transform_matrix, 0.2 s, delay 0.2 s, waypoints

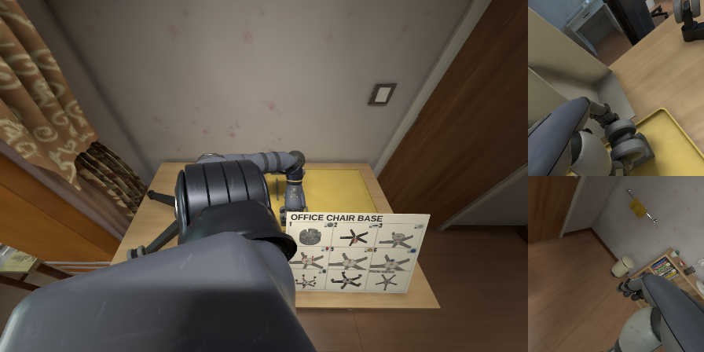R 463 -311 532, 0 0 -100, 100 0 0, 96, tips 15 -12 123, 21 106 124, 4 106 125, -13 107 122, -28 104 102. L 300 444 77, -1 0 -100, 32 95 0, 40, tips 15 -19 124, 24 -74 125, 7 -74 125, -10 -40 62, -21 -40 56. Base. Head 72 48. Camera 76 75 769, 21 63 -74, 95 -32 0
right matrix: 0.000 1.000 -0.001 0.463 1.000 0.000 0.000 -0.311 0.000 -0.001 -1.000 0.532; gripper: 0.096; thumb: 0.015 -0.012 0.123; index: 0.021 0.106 0.124; middle: 0.004 0.106 0.125; ring: -0.013 0.107 0.122; little: -0.028 0.104 0.102
left matrix: -0.946 0.324 -0.006 0.300 0.324 0.946 0.003 0.444 0.007 0.001 -1.000 0.077; gripper: 0.040; thumb: 0.015 -0.019 0.124; index: 0.024 -0.074 0.125; middle: 0.007 -0.074 0.125; ring: -0.010 -0.040 0.062; little: -0.021 -0.040 0.056
base: 0.000 0.000 0.000
head: 1.250 0.838

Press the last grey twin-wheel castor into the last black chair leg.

right matrix: 0.000 1.000 0.000 0.463 1.000 0.000 0.000 -0.311 0.000 0.000 -1.000 0.532
left matrix: -0.998 0.059 0.001 0.243 0.059 0.998 -0.007 0.469 -0.001 -0.007 -1.000 0.122; gripper: 0.025; thumb: 0.019 -0.060 0.109; index: 0.022 -0.051 0.119; middle: 0.005 -0.053 0.118; ring: -0.010 -0.041 0.058; little: -0.021 -0.040 0.053
base: 0.000 0.000 0.001
